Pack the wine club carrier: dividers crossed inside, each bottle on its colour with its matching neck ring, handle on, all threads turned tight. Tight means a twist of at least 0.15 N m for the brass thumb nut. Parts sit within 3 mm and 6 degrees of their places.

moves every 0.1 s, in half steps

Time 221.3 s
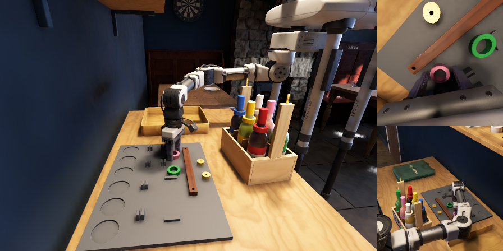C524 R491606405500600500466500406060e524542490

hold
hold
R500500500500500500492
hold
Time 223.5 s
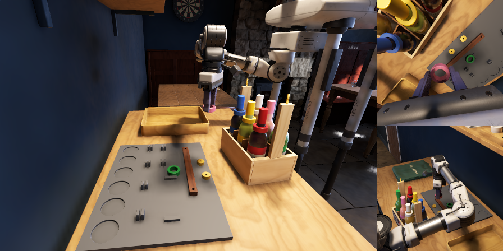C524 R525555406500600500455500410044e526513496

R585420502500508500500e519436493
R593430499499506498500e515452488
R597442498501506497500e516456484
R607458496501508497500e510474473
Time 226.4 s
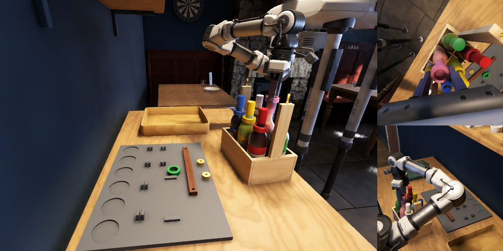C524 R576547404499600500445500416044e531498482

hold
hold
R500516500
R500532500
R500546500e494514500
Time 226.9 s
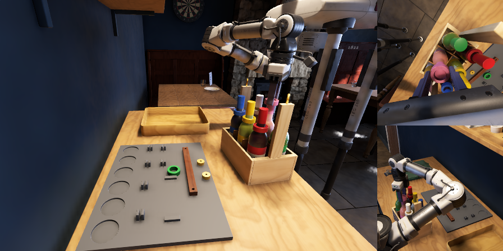C524 R576550404499600501445500416044e531500482

R500550500e494516500
R500552500e493520498
R500548500e493520498
R500536500
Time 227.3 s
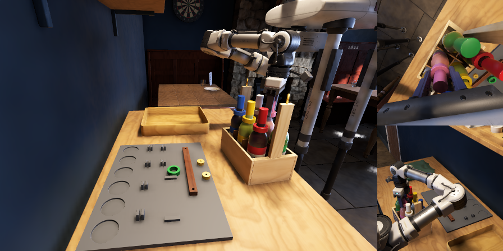C524 R576561404499600501445500417044e529504481

R500522500500500500512
R500512500
hold
hold
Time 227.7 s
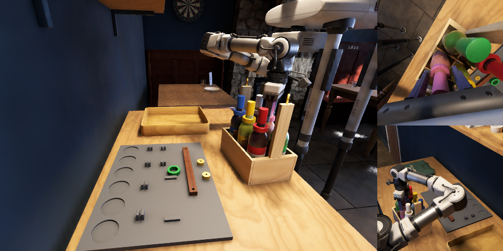C524 R576564404499600501445500417056e529505481

hold
hold
R500482500
R500462500
R500448500
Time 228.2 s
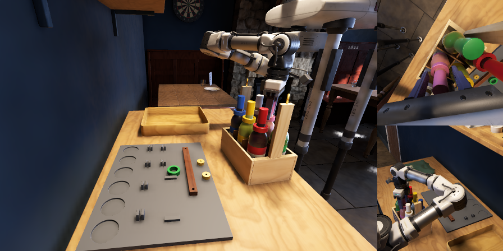C524 R576561404499600501445500417056e529504481

R500442500e510472505
R500442500e512468504
R499444498500500500497
R494456500
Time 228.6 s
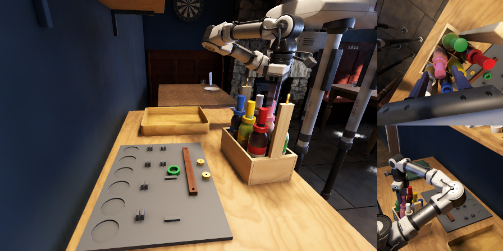C524 R576548404499600500445500416056e531498482

R483468500500502500500
R464474500500506500500
R442472497500512500500
R418472495500514500500e499498526
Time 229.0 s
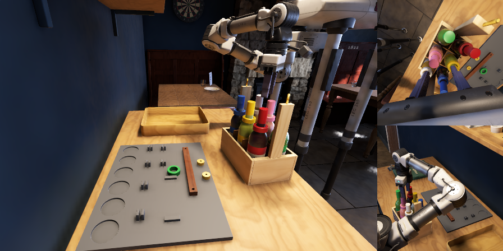C524 R569542404499600500441500419053e531498485

R402478494500516500500e499498528
R395496492500518500500e495508521
R394516489500520500500e492518513
R401538484500520500500e489526506
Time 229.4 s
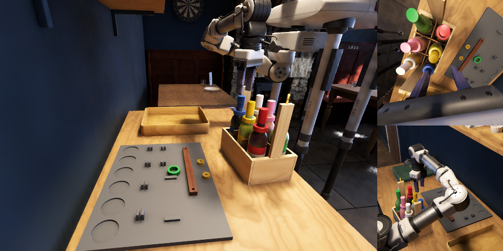C524 R548541402500600501432500427053e530499489

R408554480500520500500e489530498
R415566477499520503500e488534489
R421572475499520503500e488538485
R426576471498520501500e489540481
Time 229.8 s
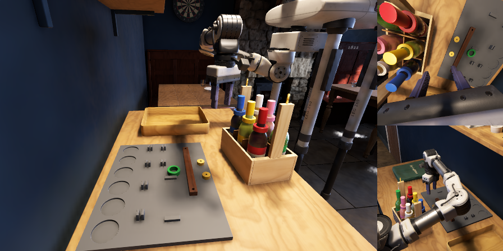C524 R529553398500600500422500438053e528506487

R430580470500520500500e491540474
R432582469500520500500e492542471
R433582466498518501500e494542464
R433580466499518503500
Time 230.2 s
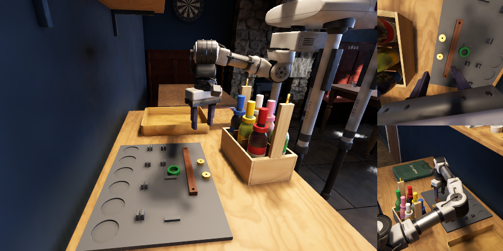C524 R516568392500600501414501449053e526515481

R435582466499518503500
R436582463498520501500
R436580463498518501500
R442570468499516503500
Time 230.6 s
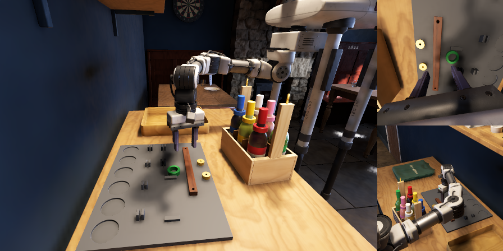C524 R501587384501600500407501462053e526526471

R452558472499514503500e510530450
R467540478500510500500
R478526485500506500500
R489514493
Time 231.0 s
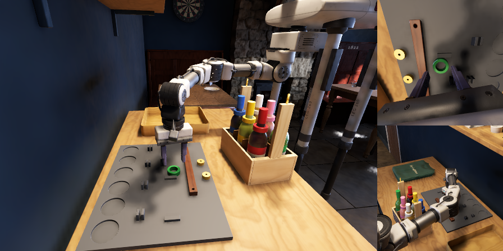C524 R493597380501600501405501469053e529531463

hold
hold
hold
hold
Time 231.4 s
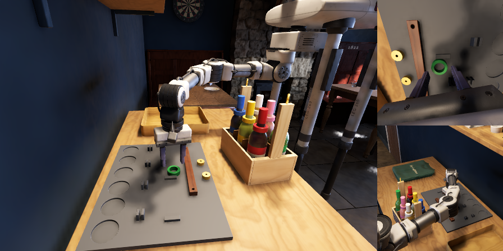C524 R492597380500600500405500469053e529532462

R502510499
R503520497498500501500
R503532497
R502536499
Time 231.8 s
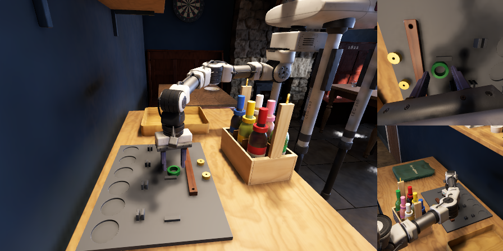C524 R493601379500600500405500470053e529534463

R501530502
R500520500
hold
R500502500
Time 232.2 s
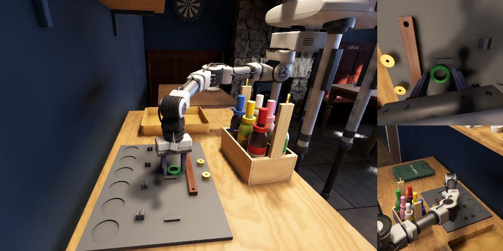C524 R493606379500600500405500470053e529537462

R500500500
R500500500500502500492
hold
R500500500500500500500
hold
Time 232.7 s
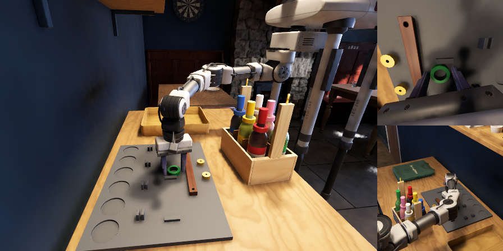C524 R493606379500600500405500470047e529537462

hold
R500500500500500500492
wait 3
R500500500500500500492
hold
hold
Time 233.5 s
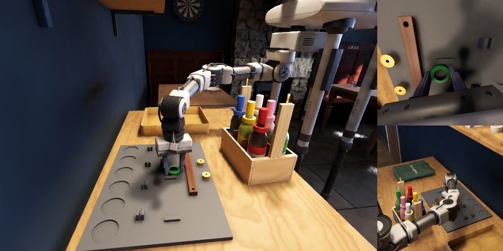C524 R493606379500600500405500470043e529537462

R500482500
R503462501500496500500e497476503
R510448503500486500500
R517444507500476500500
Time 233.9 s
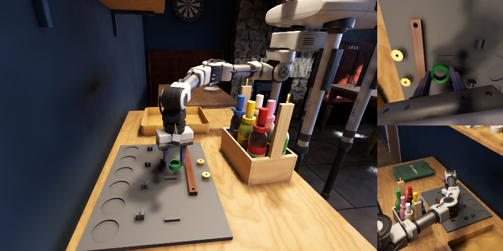C524 R494598380500600500407500464043e528533464

R526440508500468500500
R531438510500464500500e494462525
R538436512502462499500e497460527
R545436512502462499500e498462524
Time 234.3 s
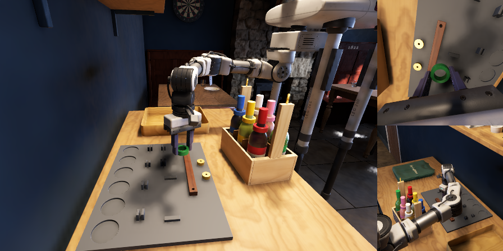C524 R501584382499600500419499441043e527525469

R551436512502462499500e499466526
R555438512499462498500e499466526
R556438514501462497500e500468525
R556440514502462499500e502468518
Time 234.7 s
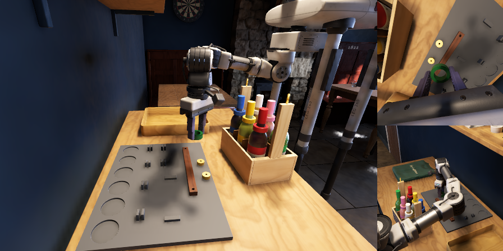C524 R512571385500600500439500421043e527518474

R555440512502462499500e503468516
R556442510500462500500e503472516
R557442512499462498500e504472511
R556442510501462497500
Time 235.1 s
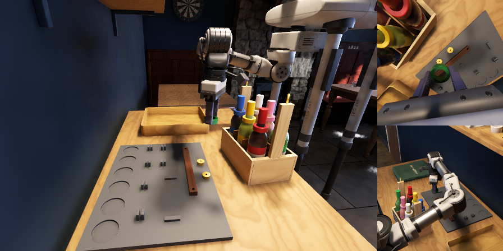C524 R524559387500600499463499407043e527512478

R556442510502462499500
R560444508500462500500
R560446508500462500500e508474504
R562448508502462499500e509474497
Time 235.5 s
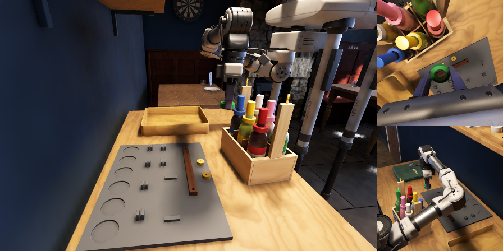C524 R537547389499600500490500400043e529507478

R564452507502462499500e508478493
R565458504500462500500e507482491
R566464502500462500500e508486487
R570470501501462497500e509490482
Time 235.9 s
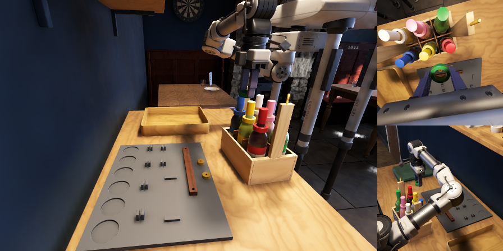C524 R551538390499600500518500402043e531502476

R573480497501462497500e508492476
R576490494500462500500e507496472
R576502492500462500500e508502468
R573510489500462500500e508506463
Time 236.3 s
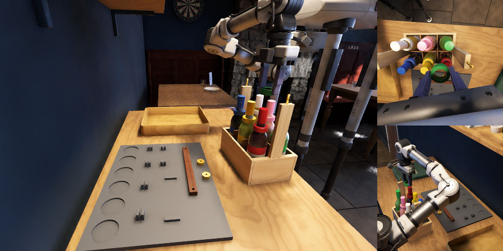C524 R566537389499600500545500411043e532501471

R567516487500464500500e508510461
R561518487500466500500e508510463
R549518489499472498500e506510470
R535518492499480498500
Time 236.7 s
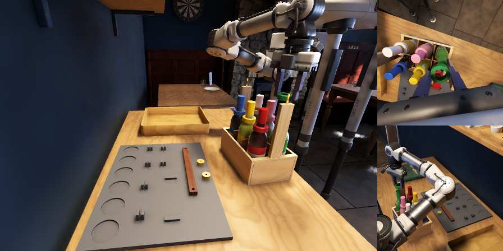C524 R578540387500600500564500423043e534503463

R520518495500488500500
R508518499
R502512499
hold
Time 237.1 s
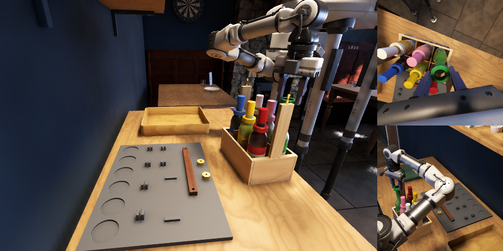C524 R580544386499600500567500425043e534505462

R500500500
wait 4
R500502500
R498506501
R498510501
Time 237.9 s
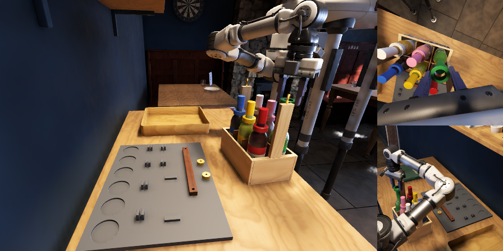C524 R580544386499600500567500425043e534506462

R500512500
R500512500
R500510500
R500508500
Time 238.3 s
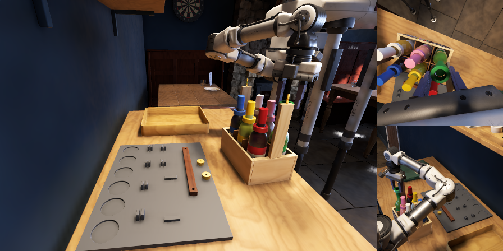C524 R580547386499600500566500425043e533507462

R501508502
hold
R500502500
hold
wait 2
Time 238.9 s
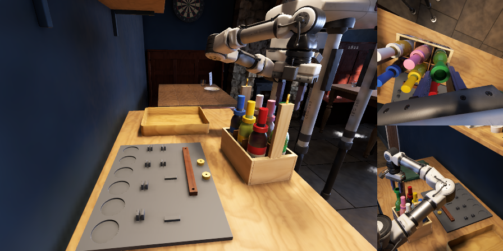C524 R580548386499600500566500425043e533508462

R500516500
R500532500
R498546501e493518505
R498550501e493518505
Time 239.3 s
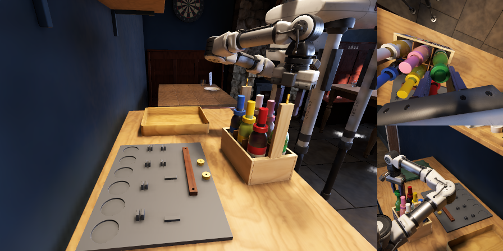C524 R580552386499600500566500425043e532510462

R498552501e492524503
R500548500e492524503
R500538500e494518502
R500522500500500500513
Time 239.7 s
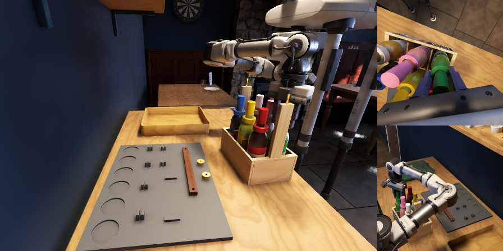C524 R580562386499600500566500425043e531515462

R500510500
hold
hold
hold
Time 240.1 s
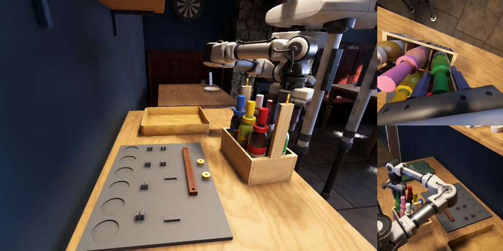C524 R580564386499600500566500425056e531515462

R500500500
hold
hold
R500480500
R500460500
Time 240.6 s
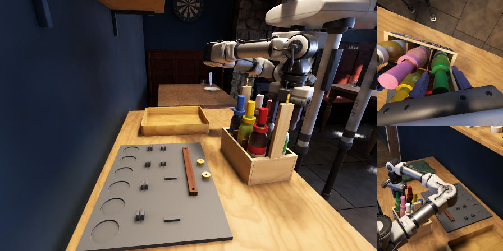C524 R580562386499600500566500425056e531515462

R500444500
R500440500e509468501
R500440500e509468501
R500446500500500500492e509470501
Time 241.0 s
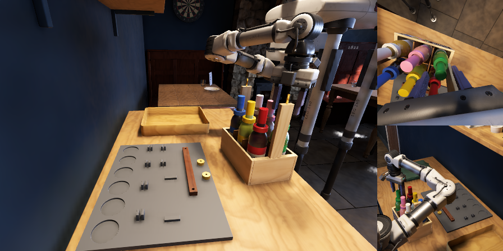C524 R580550387500600500567500425056e532509462

R496460501500504500500
R489472506500510500500
R477478514500518500500
R467476520500526500494
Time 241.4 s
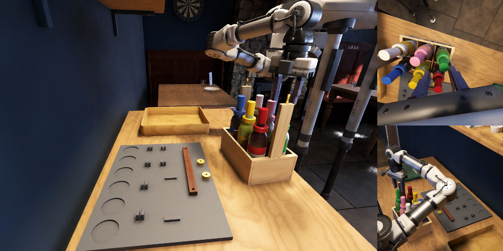C524 R576543388499600500559500419044e533505464

R456474524500534500500
R450476526500538500500e493482547
R444480528500540500500e495480551
R442484527500540500500
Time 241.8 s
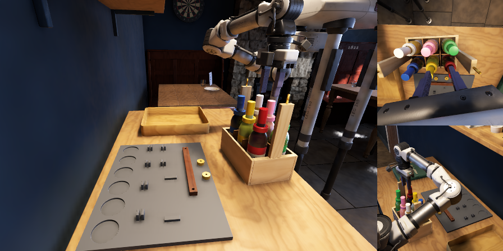C524 R566539394500600500535500406044e531502474

R439492526500540500500
R437502525500540500500
R438514522500540500500
R441522519500540500500e496502536
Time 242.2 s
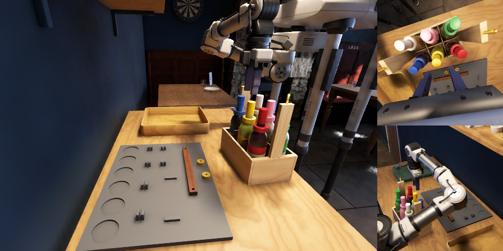C524 R553540399500600500506500400044e530502483

R441530514500540500500e497502533
R445536513500538500500
R448542510500538500500
R450544507500540500500
